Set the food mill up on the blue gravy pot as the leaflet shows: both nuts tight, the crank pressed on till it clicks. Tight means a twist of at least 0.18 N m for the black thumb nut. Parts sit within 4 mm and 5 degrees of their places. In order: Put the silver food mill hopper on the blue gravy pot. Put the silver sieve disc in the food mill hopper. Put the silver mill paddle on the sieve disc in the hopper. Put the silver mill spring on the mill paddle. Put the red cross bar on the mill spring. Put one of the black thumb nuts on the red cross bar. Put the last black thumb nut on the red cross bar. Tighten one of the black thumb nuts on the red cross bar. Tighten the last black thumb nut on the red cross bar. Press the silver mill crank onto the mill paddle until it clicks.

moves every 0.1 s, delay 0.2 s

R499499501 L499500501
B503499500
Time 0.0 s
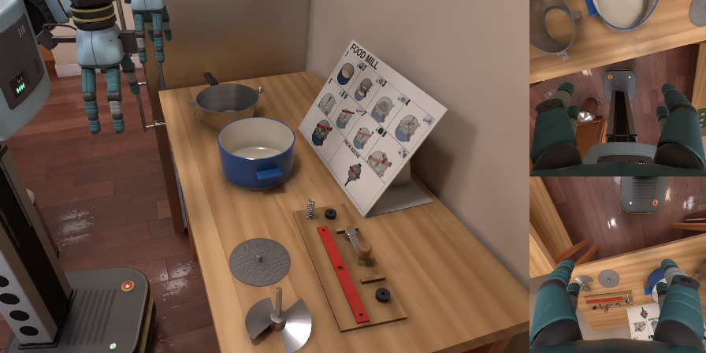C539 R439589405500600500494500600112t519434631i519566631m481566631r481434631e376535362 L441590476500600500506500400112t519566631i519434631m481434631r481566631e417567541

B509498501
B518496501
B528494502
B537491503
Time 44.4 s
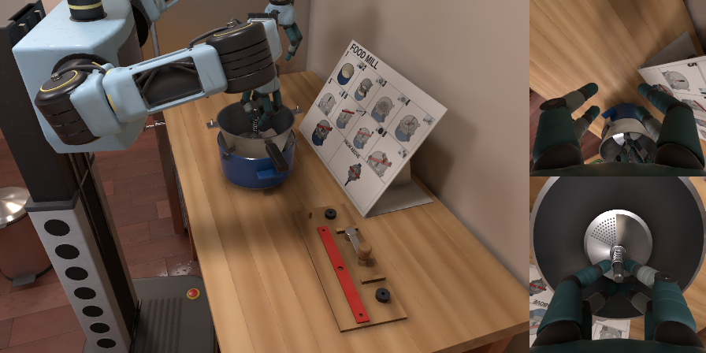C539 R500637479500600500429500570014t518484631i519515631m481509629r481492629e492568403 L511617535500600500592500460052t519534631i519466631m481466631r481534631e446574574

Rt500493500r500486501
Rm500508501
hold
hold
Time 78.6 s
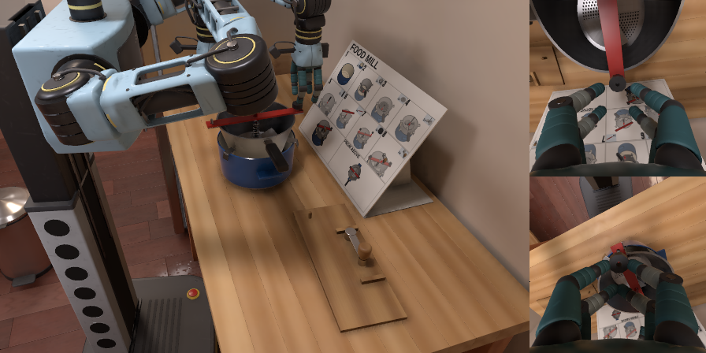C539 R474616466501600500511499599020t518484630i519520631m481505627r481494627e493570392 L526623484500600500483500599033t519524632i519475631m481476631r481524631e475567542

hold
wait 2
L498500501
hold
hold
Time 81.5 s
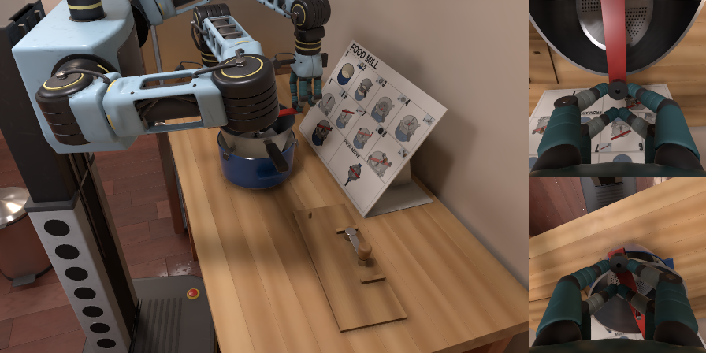C539 R475629466500600500503500600019t518484631i519519631m481505627r481494627e494577392 L526630484500600500476500597020t519518631i519482631m481495627r481507627e476569541

R498500495500523500500 L500500495500523500500
R497500491500547500500 L499500491500547500500
R495500489500566500500 L498500488501566500500
R493499489500573500500e498490490 L496500487501573500500
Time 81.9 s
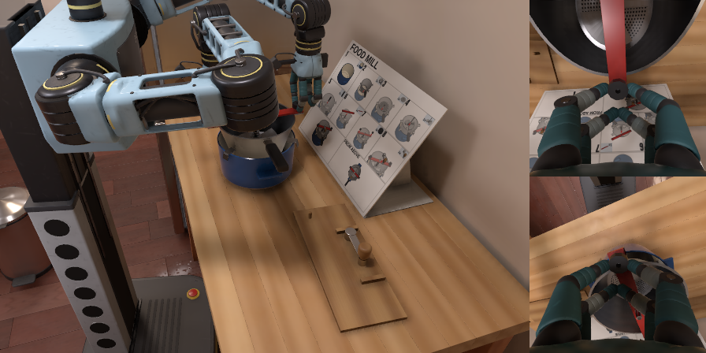C539 R475629466500600500514500599020t518483631i519519631m481505627r481494627e494576391 L527630484500600499487500599020t519518631i519482631m481495627r481507627e476569541

R490499490500575500500e497487494 L494500488500575500500
R489499492500576500500 L492500489500576500500
R487499495500576500500 L490500492500576500500
R487500497500576500500 L488500493500576500500
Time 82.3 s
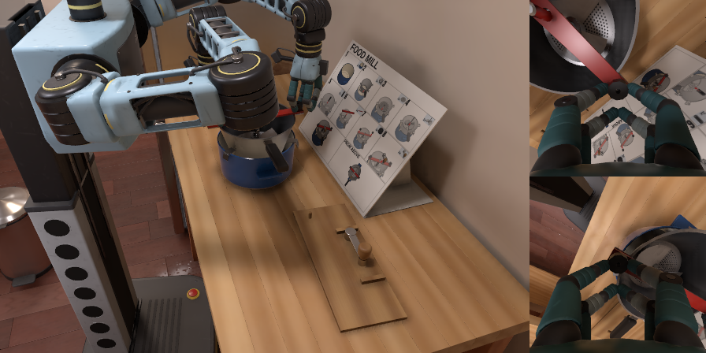C539 R472629462501600500580500560020t518483631i519519631m481505627r481494627e493573389 L526630480500600500562500579020t519518631i519482631m481495627r481507627e477571539

R487500500500576500500 L487500496500576500500
R488500503500577500500 L487500498500576500500
R489500506501577500500e496484510 L487500501500576501500
R490500508500577500500 L487500503500576501500
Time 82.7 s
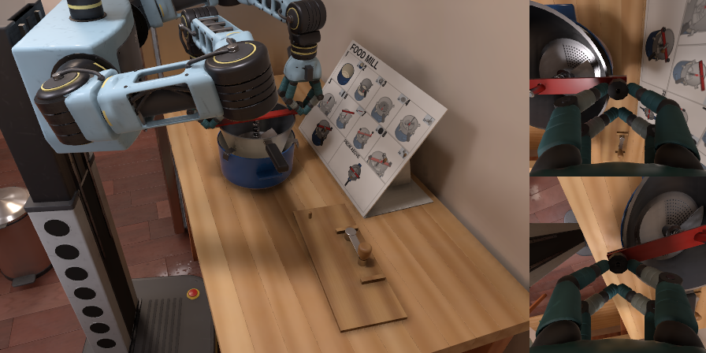C539 R468629462500600499598500480020t518483631i519519631m481505627r481494627e492569390 L522630478500600501600500506020t519518631i519482631m481495627r481507627e477573540

R492500510500577500500 L488500506500577501500
R494500511500577500500 L490500508500576501500e495502511
R497500512500576499500 L492500509500576501500
R500500512500576499500 L494499510500576500500
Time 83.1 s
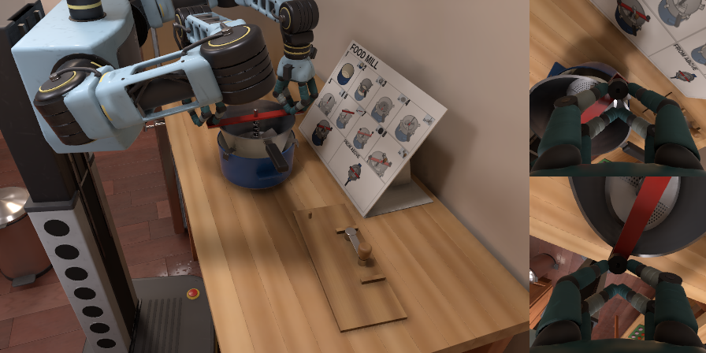C539 R465629464500600499550500413020t518482631i519518631m481505627r481494627e491564394 L519630480500600501570500429020t519518631i519482631m481495627r481507627e476575543

R503500511500576499500 L496499511500576501500
R505500511500577499500 L499499511500576501500
R508500509501577499500e492482508 L502500511500576501500
R510500508501577499500t501514495i500480492e491481506 L504500510500577501500
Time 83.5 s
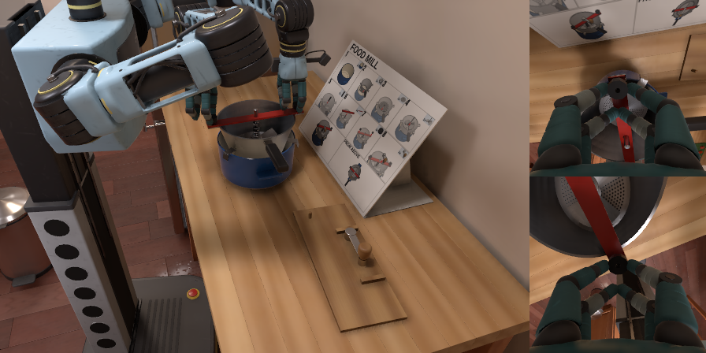C539 R465629468500600499468499405020t518483631i519519631m481505627r481494627e489559398 L517630483500600501494501400020t519518631i519482631m481495627r481507627e475576547

R511499505501576499500 L506500509500577500500
R512499503500576500500 L508499507500576500500
R513500500500576500500 L509499504500576500500
R512500498500576500500 L510499502500576501500
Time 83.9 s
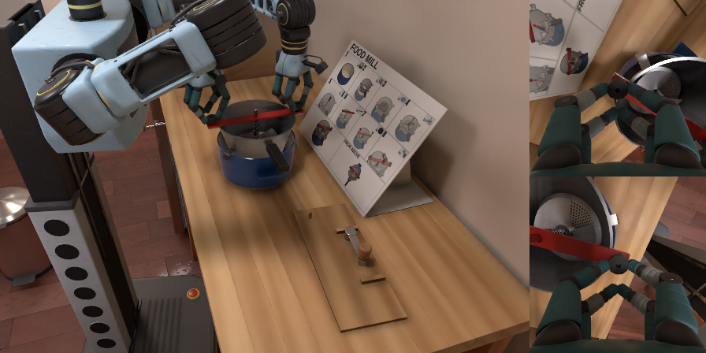C539 R468629471500600500408500461020t518483631i519519631m481505627r481494627e486553400 L519630487500600500421500439020t519518631i519481631m481495627r481507627e474578548

R511500495500576499500 L511499499500577500500e504501493
R510499493500573499500t500510497i500483494m500494498r500506498 L510500497500574500500t500490497i500517494m500505498r500494498
R507499494500558499500t500503499i500494498m500498499r500502499 L507499497500558500500t500497499i500506498m500502499r500498499
R504499495500539500500t500499500i500501500m500501500r500499500 L504499497500539500500t500501500i500499500m500499500r500501500
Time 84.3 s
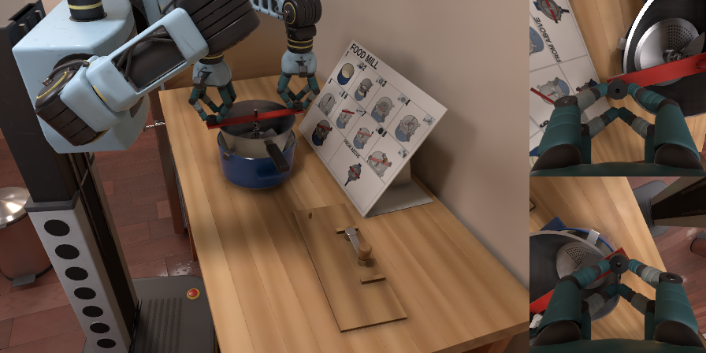C539 R472629471500600500410500543020t519484631i519520631m481506627r481494627e483548400 L523630488500600500402500518020t519518631i519482631m481495627r481507627e475579547

R502500497500521500500t500497500i500504500m500503500r500497500 Lt500503500i500497500m500497500r500503500
Rt500495500i500505500m500505500r500495500 L500500499500509500500t500505500i500496500m500495500r500505500
R499500499t500493500i500507500m500513502r500488502 Lt500507500i500494499m500487502r500512502
Rt500495500i500504500m500514503r500487503 Lt500504500m500486503r500512503
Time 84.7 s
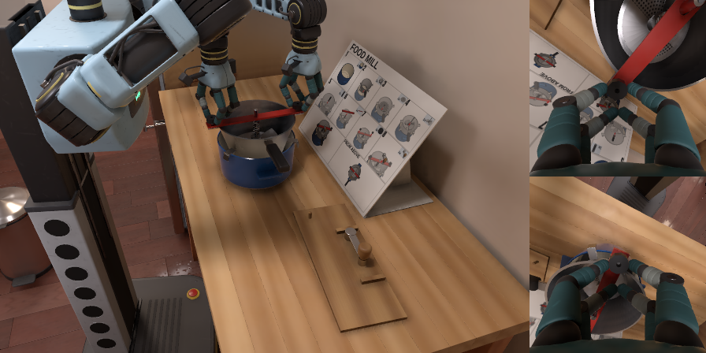C539 R474629469500600500437500577025t519481631i519522631m481508627r481491627e481545399 L525630487500600500418500558026t519520631i519478632m481493627r481509628e476579546

Ri500499500m500512503r500489503 Lt500501500i500499500m500488503r500511503
Ri500498500r500493502 Li500501500m500492502r500507502
Rm500504501r500496501 L497499500500487499500
L494499502500465499500
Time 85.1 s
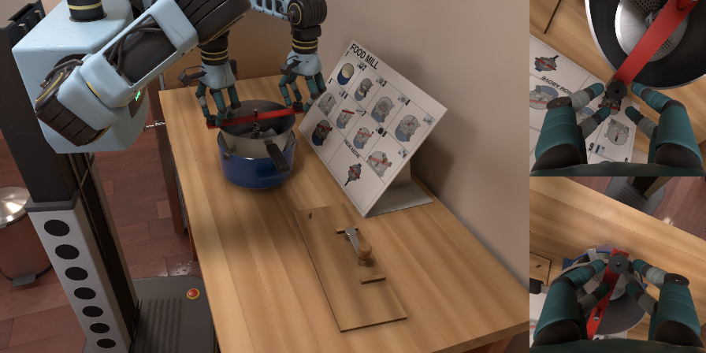C539 R474629469500600500438500578035t519475631i519526631m481521630r481479630e481545399 L525630487500600500419500559034t519525631i519474631m481479630r481521630e476579546

R497499501500486500500 L491499502500444499500
R494500504500463500500r500499500 L488499502500432500500r500501500
R490500505500441500500m500501500 L487499500500427500500
R488500504500427499500 L487499497500425500500e497495504
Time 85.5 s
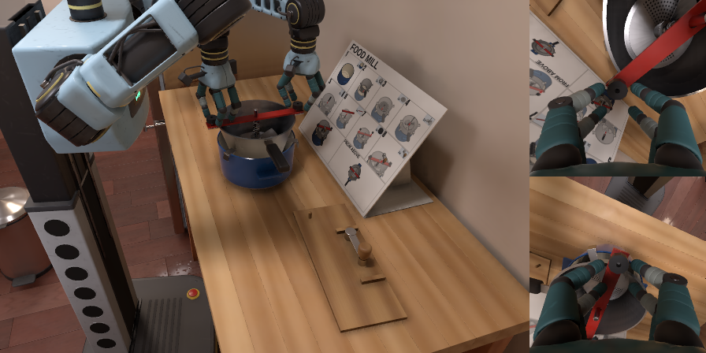C539 R474629469500600499432500574034t519475631i519525631m481523631r481476631e482546399 L523630487501600500403501524033t519524631i519475631m481476631r481523631e475579547

R487500502501422500500 L488500495500424500500e498494502
R486500500500420500500 L489500492500424500500
R486500497500420500500 L491500491500424500500
R487500495500420500500e509516496 L493499489500424500500
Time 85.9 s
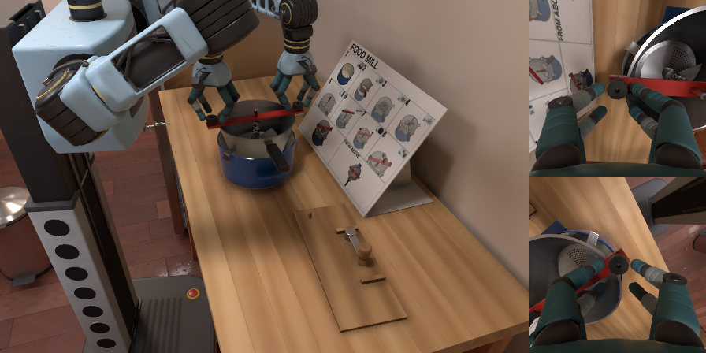C539 R470629471500600500400500505034t519475631i519525631m481524631r481476631e486552400 L519630487500600500417500445033t519524631i519475631m481476631r481524631e474577548

R489500492500420500500 L495499488500424500500
R491500490500420500500 L497499487500424499500
R493500488500420500500 L499499487500424499500
R495500487500420500500 L502499487500424499500
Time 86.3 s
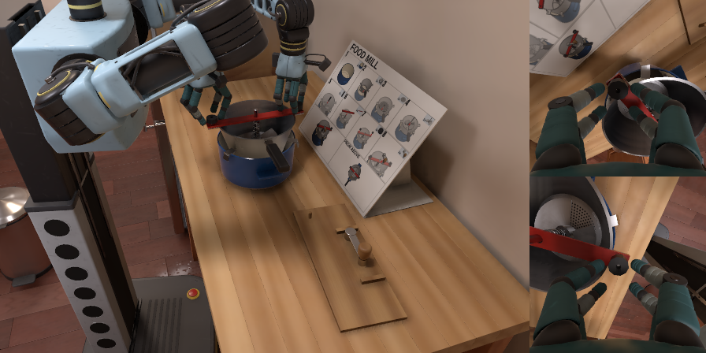C539 R467629469500600500433500425034t519475631i519525631m481524631r481476631e489558398 L517630484500600500485500401033t519524631i519475631m481476631r481524631e475576547

R498500487500420500500 L504500489500424500500e505494488
R500500487500420500500 L507500490500424500500e505493487
R503501488500420500500 L509500492500425500500
R505501489500420500500 L510499494500425499500
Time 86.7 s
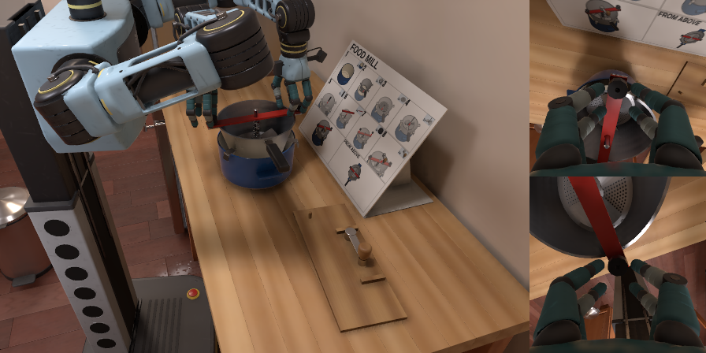C539 R465629465500600500516500401034t519475631i519525631m481524631r481476631e491564394 L518630480500600501564500423033t519524631i519475631m481476631r481524631e476574543

R508500491500420500500e503515487 L510499497500424499500
R510500493500420499500e502513490 L511499499500424499500
R511500497500420499500e502512492 L510499502500424499500
R511500499500420499500 L510499504500424499500
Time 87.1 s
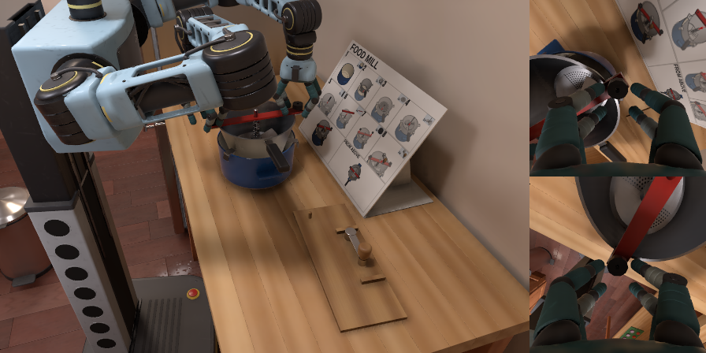C539 R468630462500600500587500450034t519475631i519525631m481524631r481476631e492569390 L522630478500600501600500497033t519524631i519475631m481476631r481524631e477573540

R511500502499420499500 L508499506500425499500
R510500504499420499500 L507499508500425499500
R509500507500419500500 L505500510500425500500
R507500509500419500500 L503500512500424500500e497493503
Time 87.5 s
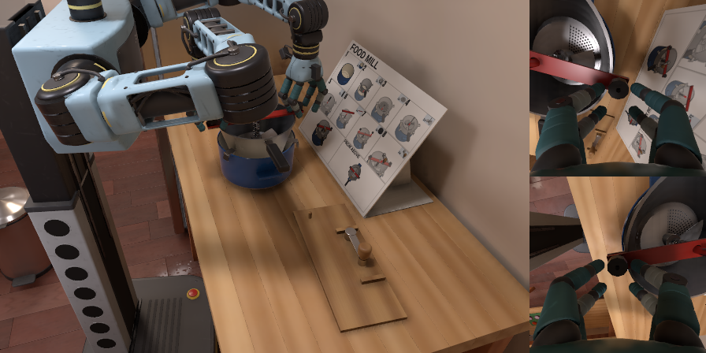C539 R471630462500600500593499536034t519475631i519525631m481524631r481476631e493573389 L525630479500600501569499572033t519524631i519475631m481476631r481524631e477572539

R505500509500430500500t500511500i500489500m500490500r500510500 L501499511500434500500t500490500i500511500m500510500r500490500
R503500507500450499500t500504499i500494498m500496499r500505499 L500499508500452499500t500496499i500506499m500505499r500494499
R501499504500470499500t500504500i500496500m500497500r500503500 L499499504500471499500t500496500i500504500m500503500r500496500
Rt500500499m500496501r500504501 Lt500501500m500504500r500495500
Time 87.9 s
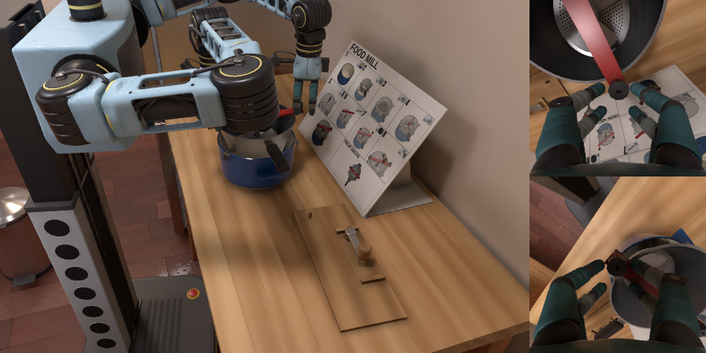C539 R474630465500600500535500593025t519480631i519521631m481521631r481479631e494576391 L527630483500600501497499600024t519520631i519479631m481480631r481520631e476569541

Rm500497501r500504501
Rm500496500r500505500
Rt500503499i500495498m500497498r500504498 Lt500495498i500507498m500504498r500496498
Rt500508498i500487496m500490496r500510496 Lt500490497i500514496m500510496r500490496
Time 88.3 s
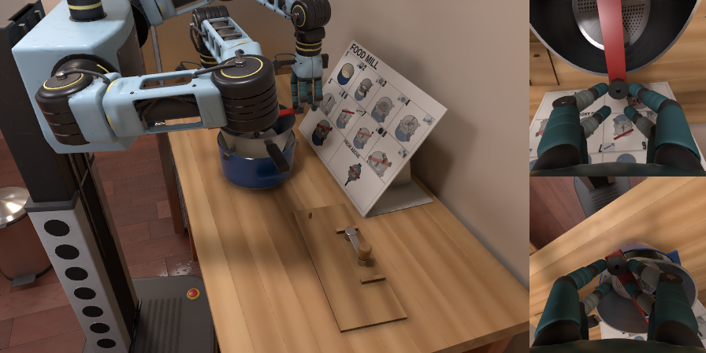C539 R474630465500600500518499598025t519479631i519520631m481517631r481484631e494577392 L527630484500600501480499598025t519521631i519480631m481484631r481515631e476569541

Rt500513496i500481493m500484493r500516493 L498499499500504500500t500485495i500520492m500516493r500484492
Rt500514495i500481492m500485493r500515493 L498499496500523500500
R498500499500504500500t500514495i500480492m500489495 L498499492500546500500t500486495i500520492
R497500496500525500500r500508496e499495497 L497499489500564500500
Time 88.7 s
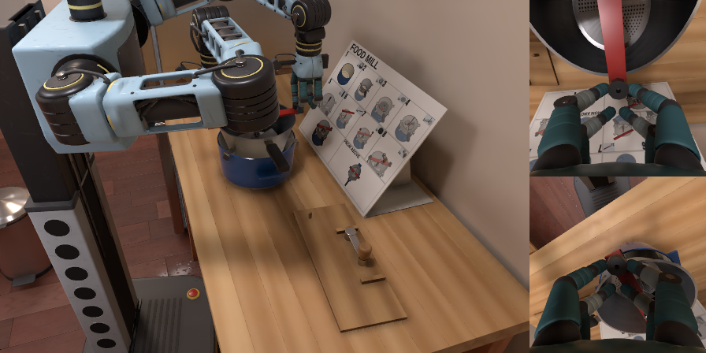C539 R474630465500600500518499598021t519480631i519518631m481507627r481494627e494577392 L527630484500600501482499598021t519519631i519482631m481494627r481506627e476569541

R496500492500549500500e498492494 L495499487500572500500r500492497
R493499490500568500500e498491491 L492499488500575500500
R491499490500576500500e498491492 L489499490500576500500
R489499492500579500500e498490494 L488499492500576500500
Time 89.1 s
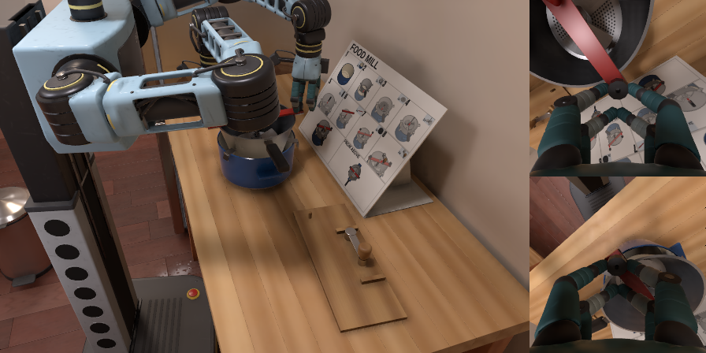C539 R474630464501600500547500588020t519481630i519518631m481506627r481495627e493575390 L526630481501600500547499588020t519519631i519482631m481494627r481506627e477571540

R487499494500580500500e497487499 L486499494500576500500
R486499497500581500500e497487501 L486499497500576500500
R486499500500581500500e497485503 L485499500500576500500
R487500503500581500500 L486499503500576500500
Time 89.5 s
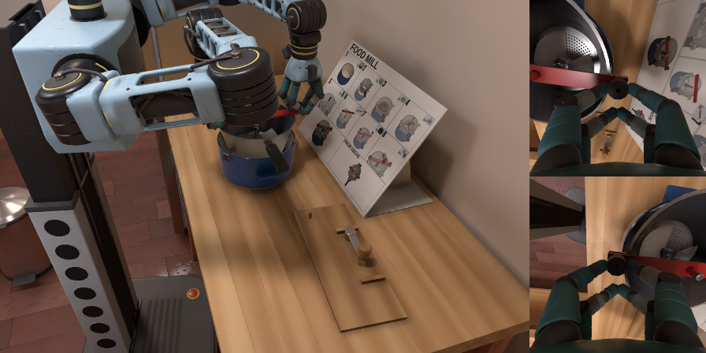C539 R471630462501600500598499521020t519481630i519517631m481506627r481495627e493571389 L523630478501600500597499524020t519519631i519482631m481494627r481505627e477573540

R488499506500581500500 L486499505500576500500
R489499508500581500500 L488499508500576500500
R491499510501581500500 L490499510500576500500
R494500512501581500500 L492499511501576500500
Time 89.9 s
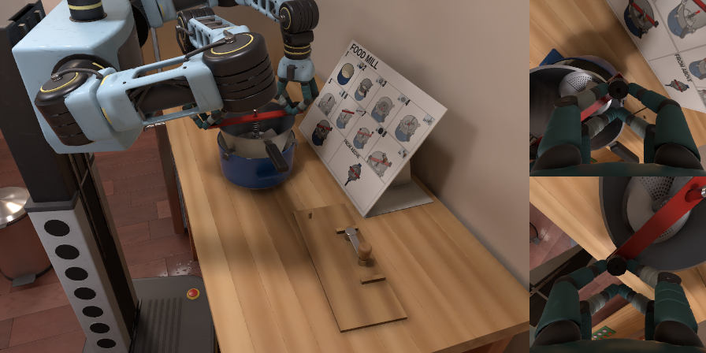C539 R467630462500600499578499437020t519481630i519517631m481506627r481495627e492566392 L519630479501600499582499443020t519519631i519482631m481494627r481505627e476575544

R496499513500581500500e494482513 L494499512501576500500e496503509
R499499513500581500500 L497499513501576500500e496502508
R502499513500581500500 L500499513500577500500e496502508
R505499512500581499500 L502499512500577500500
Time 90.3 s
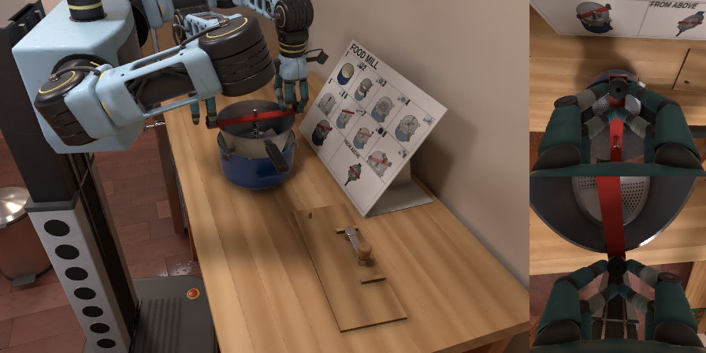C539 R465630466499600500499500400020t519481630i519518631m481506627r481495627e490561396 L517630482500600500512500401020t519519631i519482631m481494627r481505627e475576547

R507499510500581499500 L505499511500576500500
R509499508500581499500 L507499509500576500500
R510499506500581499500 L509499507500576500500
R511499503500581499500 L510499505500576500500
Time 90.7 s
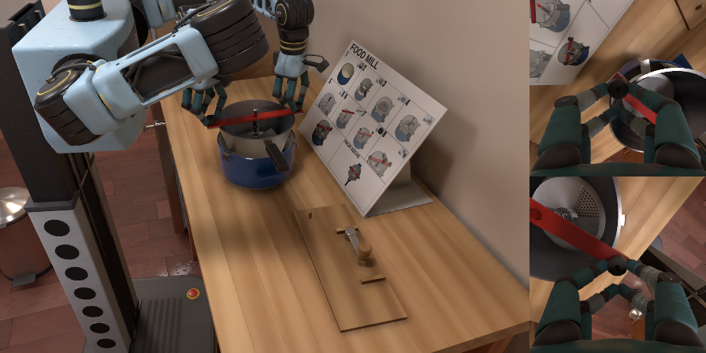C539 R466630470500600499421499438020t519481630i519518631m481506627r481495627e487555400 L518630486500600500433500425020t519518630i519482631m481494627r481505627e474577549

R511499500500581499500 L511499502500577499500
R511499497500580500500 L511499499499577499500
R510499495500577500500t500509497i500485494m500494497r500506497 L510499497500574500500t499490497i500516494m500506497r500494497
R507499495500561500500t500503499i500495498m500498499r500502499 L508499496500558500500t500497499i500505498m500502499r500498499
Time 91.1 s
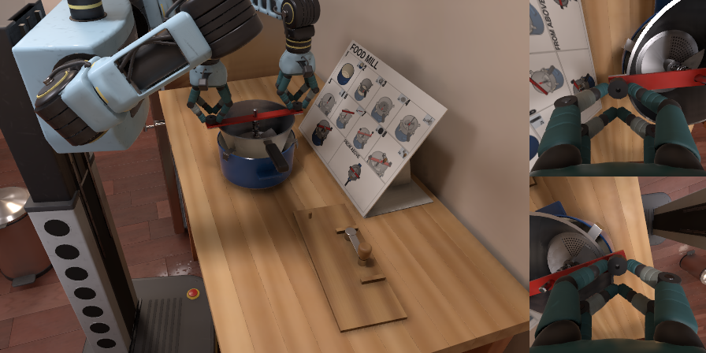C539 R470630471500600499403500523020t519481630i519518631m481506627r481495627e484549400 L522630488500600500400500500020t519518630i519482631m481494627r481505627e475579548

R504499496500541499500t500499500i500501500m500501500r500499500 L504498497500539500500t500501500i500499500m500499500r500501500
R502499497500521499500t500497500i500503500m500503500r500497500 Lt500503500i500497500m500497500r500503500
Rt500495500i500505500m500505500r500495500 L500499499500509499500t500505500i500495500m500495500r500505500
R499500499500503500500t500494500i500506500m500512502r500487502 Lt500507500i500494500m500488502r500513502
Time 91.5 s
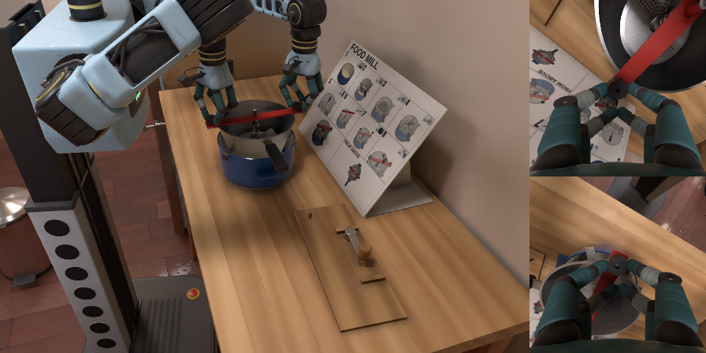C539 R473630470500600500436500577023t519480630i519519631m481508627r481493627e481545400 L524630487500600500419500558023t519520631i519480631m481492627r481507628e476580546

Rt500497500i500504500m500513503r500486503 Lt500503500i500496500m500487503r500514503
Rm500511503r500488503 L499499499500500500500i500499500m500489503r500512503
Rm500507502 Lm500493502r500508502
R497499501500487500500m500504501r500496501 L497499500500487500500m500496501e499497501
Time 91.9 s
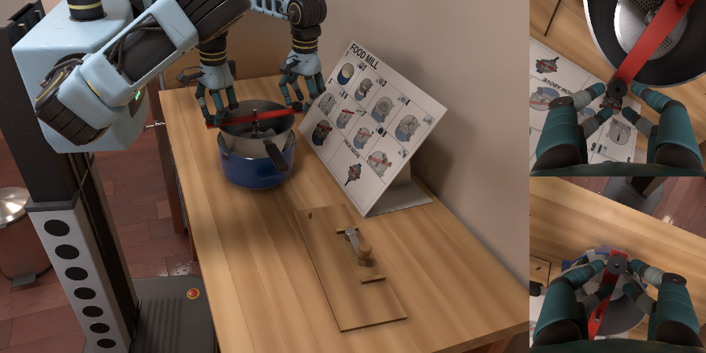C539 R473630470500600500440500580034t519475630i519525631m481518629r481482629e481545400 L525630487500600500422500562034t519525631i519475631m481481629r481518630e476580546

R495499503500465500500t500501501 L494499502500465500500
R492499505500445500500 L490500503500444500500
R490500505500433500500r500499500 L488500502500431500500r500501500
R488500503500428500500 L487500500500426500500m500499500
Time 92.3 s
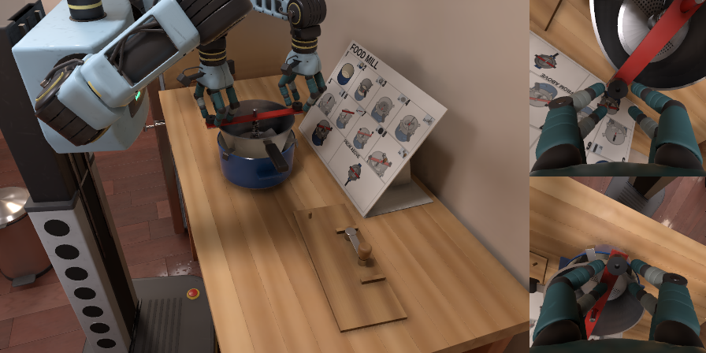C539 R472630470500600500425500566033t519475631i519525631m481523631r481477631e483548400 L524630487500600500411500545033t519525631i519475631m481476631r481524631e475579547

R487500501500426500500m500501501e509516501 L487499498501424500500e498495503
R487500498501425500500 L487499495501424500500e498494502
R487500496501425500500m500501500 L488499492500423500500e499493500
R489499494500426500500 L490499490500423500500
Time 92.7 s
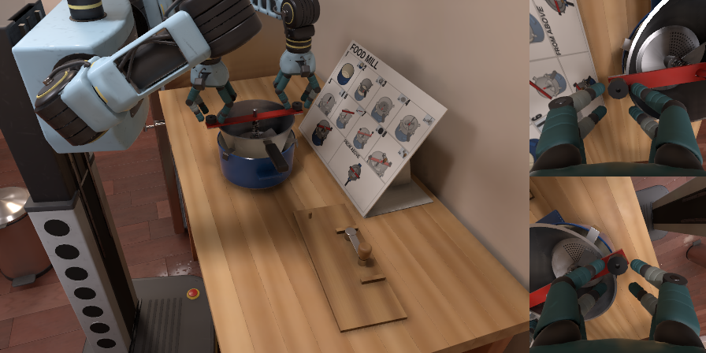C539 R469630471500600499400500493033t519476631i519525631m481524631r481476631e486553400 L520630488500600500406500466033t519525631i519475631m481476631r481524631e474578548

R490500492500426500500 L493499489500424500500
R492500490500426500500 L495499488500424500500
R494500489500426500500 L497499487500424500500
R496499488500425500500 L499499487500424500500
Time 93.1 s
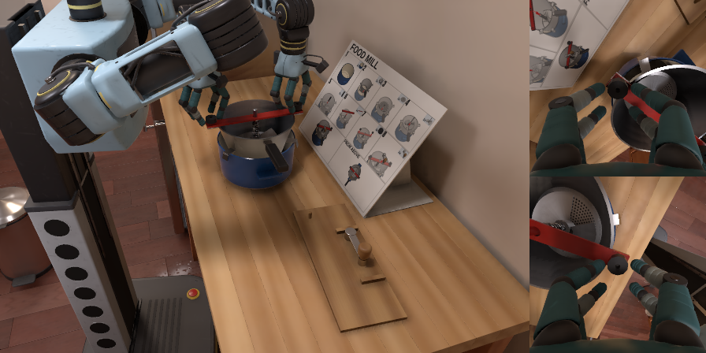C539 R466630470500600500437500422033t519476631i519525631m481525631r481476631e489558399 L517630485500600500463500407033t519525631i519475631m481475631r481524631e474576547

R498500487500425500500 L502499487500424500500
R501500487500425500500 L504500488500424500500e505494488
R503500488500426500500 L506500490500423500500
R505499489500426500500e503512486 L508500492501423500500
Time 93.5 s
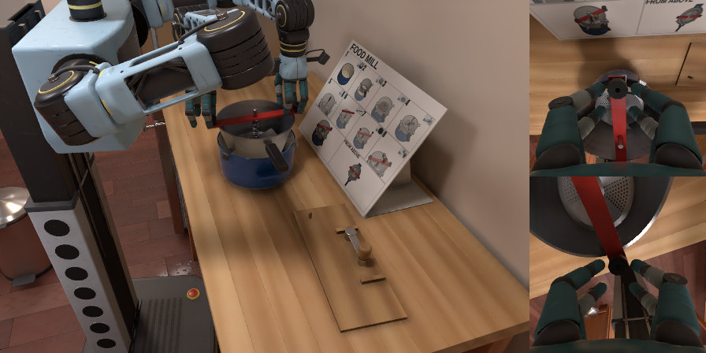C539 R465630466500600500516500401033t519476631i519525631m481525631r481476631e491564395 L518630481500600500545500411033t519525631i519475631m481475631r481524631e476575544

R507500491500426500500 L509499494501424500500
R509500493500425500500 L510499497501424500500
R510500495500425500500 L511499499500424499500
R511500498500425500500 L511499501500424499500
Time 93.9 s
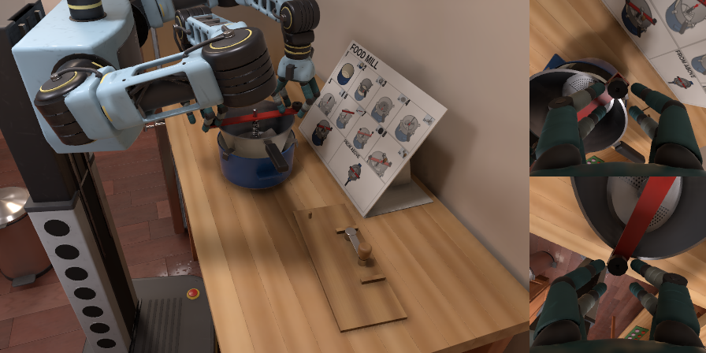C539 R467630463500600500583500444033t519476631i519525631m481525631r481476631e492568391 L520630478499600500597501475033t519525631i519475631m481475631r481524631e477573541

R510500500500426500500 L510499504500424499500
R510500503500426500500e502510500 L508500506501424500500e500493497
R510499505500426499500 L507499509501424500500
R508500507500425499500 L505499510501424500500
